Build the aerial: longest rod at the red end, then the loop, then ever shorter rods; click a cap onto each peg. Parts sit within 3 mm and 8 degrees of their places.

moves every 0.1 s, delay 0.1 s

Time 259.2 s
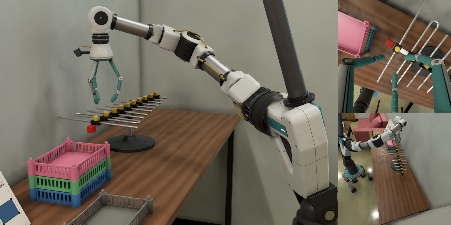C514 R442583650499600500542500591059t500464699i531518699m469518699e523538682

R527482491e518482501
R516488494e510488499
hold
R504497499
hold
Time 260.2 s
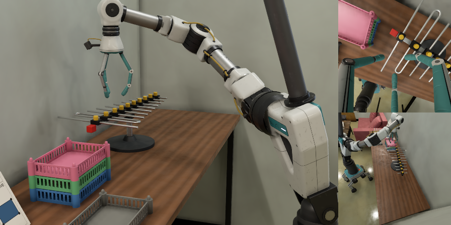C514 R449579648500600500543500591059t500464699i531518699m469518700e528533682

hold
hold
hold
hold
hold
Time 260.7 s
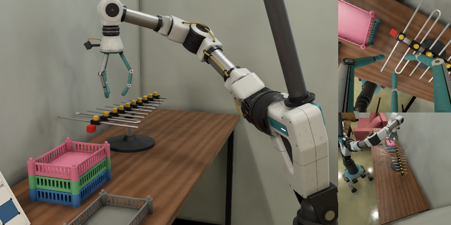C514 R449579648500600500543500591059t500464699i531518699m469518700e528533682

done
